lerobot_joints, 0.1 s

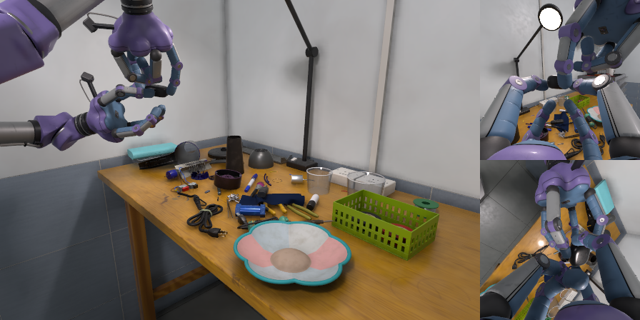R joints 48 -15 75 51 -131 76, 756 -56 295, 30 28 -91, 92 -33 20, 7, tips 0 25 141, 46 -1 183, -1 52 184, 28 2 106. L joints 35 -5 46 129 -73 45, 793 -31 264, 46 -84 27, -73 -18 66, 42, tips 0 36 179, 39 -5 178, 0 -26 174, -25 0 174. Camera 242 -645 351, 80 52 -29, 54 -84 -2
{"right_j1.pos": 47.6, "right_j2.pos": -14.7, "right_j3.pos": 75.3, "right_j4.pos": 50.8, "right_j5.pos": -130.6, "right_j6.pos": 75.7, "right_grip.pos": 4, "right_thumb_x.pos": 0.0, "right_thumb_y.pos": 25.0, "right_thumb_z.pos": 141.5, "right_index_x.pos": 45.9, "right_index_y.pos": -0.9, "right_index_z.pos": 182.9, "right_middle_x.pos": -1.5, "right_middle_y.pos": 51.7, "right_middle_z.pos": 183.7, "right_ring_x.pos": 27.9, "right_ring_y.pos": 2.1, "right_ring_z.pos": 106.1, "left_j1.pos": 35.4, "left_j2.pos": -5.5, "left_j3.pos": 45.9, "left_j4.pos": 128.9, "left_j5.pos": -72.9, "left_j6.pos": 44.8, "left_grip.pos": 22, "left_thumb_x.pos": 0.0, "left_thumb_y.pos": 36.1, "left_thumb_z.pos": 178.7, "left_index_x.pos": 38.8, "left_index_y.pos": -4.9, "left_index_z.pos": 178.4, "left_middle_x.pos": 0.0, "left_middle_y.pos": -25.9, "left_middle_z.pos": 174.2, "left_ring_x.pos": -24.9, "left_ring_y.pos": 0.0, "left_ring_z.pos": 174.1}

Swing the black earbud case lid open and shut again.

{"right_j1.pos": 48.0, "right_j2.pos": -14.6, "right_j3.pos": 75.1, "right_j4.pos": 51.4, "right_j5.pos": -131.4, "right_j6.pos": 76.2, "right_grip.pos": 0, "right_thumb_x.pos": 0.0, "right_thumb_y.pos": 30.9, "right_thumb_z.pos": 132.4, "right_index_x.pos": 39.7, "right_index_y.pos": 0.6, "right_index_z.pos": 181.4, "right_middle_x.pos": 1.4, "right_middle_y.pos": 45.1, "right_middle_z.pos": 182.4, "right_ring_x.pos": 25.5, "right_ring_y.pos": 0.0, "right_ring_z.pos": 113.7, "left_j1.pos": 35.5, "left_j2.pos": -5.5, "left_j3.pos": 45.9, "left_j4.pos": 128.8, "left_j5.pos": -72.8, "left_j6.pos": 45.0, "left_grip.pos": 14, "left_thumb_x.pos": 0.0, "left_thumb_y.pos": 27.8, "left_thumb_z.pos": 175.6, "left_index_x.pos": 25.4, "left_index_y.pos": 5.5, "left_index_z.pos": 173.7, "left_middle_x.pos": 0.0, "left_middle_y.pos": -25.5, "left_middle_z.pos": 174.0, "left_ring_x.pos": -24.6, "left_ring_y.pos": 0.0, "left_ring_z.pos": 173.9}
